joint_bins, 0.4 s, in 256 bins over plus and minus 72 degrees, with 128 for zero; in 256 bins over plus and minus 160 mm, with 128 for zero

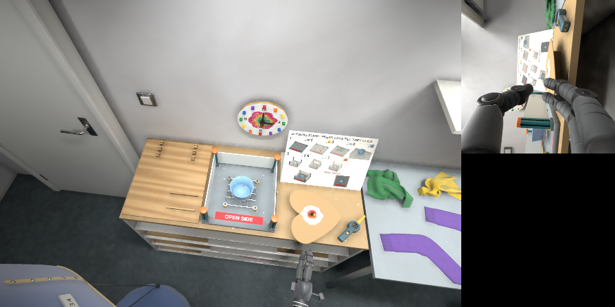R joints 58 64 -136 88 77 -7 -102, 709 -547 87, 97 26 0, 0 0 -100, 18, tips 0 -21 177, 15 19 178, -15 19 178. Torso joints 861. Base. Camera 335 -393 1312, 44 28 -85, 53 -85 0

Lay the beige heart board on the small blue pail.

123 126 134 124 125 128 130 30 128 128 128 128 128 128 128 128 128 129 128 128 128
